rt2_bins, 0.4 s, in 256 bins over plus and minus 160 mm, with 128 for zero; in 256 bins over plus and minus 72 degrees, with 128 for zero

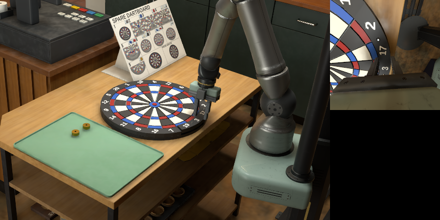R 311 -155 45, 3 14 -99, -98 19 0, 33. Base. Camera 75 1518 1029, 19 -84 -50, -96 -26 7

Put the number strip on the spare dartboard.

0 128 128 128 128 128 128 144 128 128 128
